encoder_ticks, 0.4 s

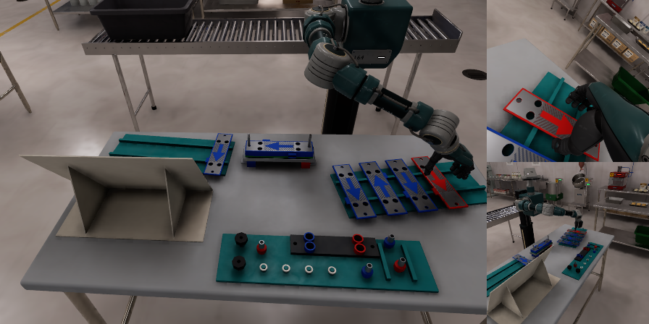R joints 93 5 -110 73 133 -49 -51, 491 184 62, -11 -4 -99, -20 98 -1, 67, tips 15 6 124, 21 88 125, 4 88 125, -12 88 121, -27 89 109. Torso joints 703. Base. Camera 1254 -326 751, -75 -8 -66, -7 100 -4
3106,2108,792,2876,3559,1489,1470,67,15,6,124,21,88,125,4,88,125,-12,88,121,-27,89,109,703,0,0,2048

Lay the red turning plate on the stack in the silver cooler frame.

3079,2102,789,2862,3546,1502,1464,67,15,6,124,21,88,125,4,88,125,-12,88,121,-27,90,109,703,0,0,2048
